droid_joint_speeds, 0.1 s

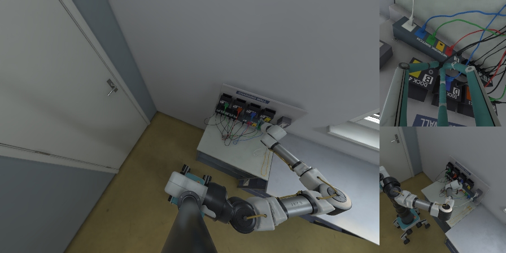R joints 95 62 -118 109 51 -40 -28, 697 -314 975, 59 12 -80, -12 99 6, 4, tips 0 -17 197, 3 2 199, -4 2 200. Torso joints 430. Base. Camera 38 15 1933, 38 18 -91, 41 -91 -1

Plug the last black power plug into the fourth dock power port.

[-0.01, -0.26, 0.03, -0.31, 0.19, -0.07, -0.06, 0.69, 0.000, 0.000, 0.000, 0.000, 0.000, 0.000, 0.000, 0.000, 0.000, 0.007, 0.000, 0.000, 0.00]
